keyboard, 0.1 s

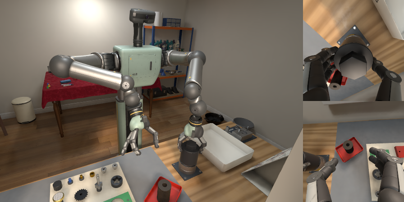R 1 491 575, 34 75 -58, -87 1 -50, 79, tips 0 -49 145, 23 47 147, 0 47 147, -23 102 129. L 225 564 670, -1 100 -1, 95 0 -31, 84, tips 0 51 144, 23 -46 146, 0 -51 146, -23 -43 146. Base. Camera 710, 2 42 91, 100 -5 0

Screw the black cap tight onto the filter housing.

L> e12 x15
